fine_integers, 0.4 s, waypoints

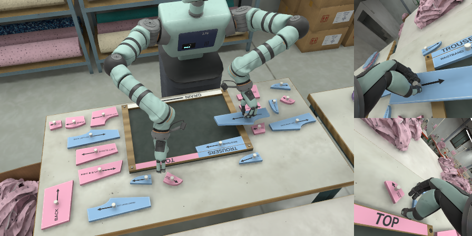R 725 -275 53, 0 1 -100, 94 -35 0, 32, tips 13 17 104, 20 61 105, 6 62 105. L 571 106 70, 2 -7 -100, -88 -48 2, 6, tips 12 -28 105, 20 -46 106, 5 -47 106. Base. Camera 1296 -329 990, -64 12 -76, 20 98 -1
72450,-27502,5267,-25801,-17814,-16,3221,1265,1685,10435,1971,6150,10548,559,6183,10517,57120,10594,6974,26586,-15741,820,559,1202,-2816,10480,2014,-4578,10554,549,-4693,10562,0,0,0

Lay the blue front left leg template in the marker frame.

74327,-34529,4087,-27396,-15337,-30,3221,1236,1676,10462,1926,6226,10539,555,6179,10567,47761,1805,6990,26102,-16352,655,0,1215,-3288,10368,1953,-4284,10438,542,-4528,10500,-9,21,1
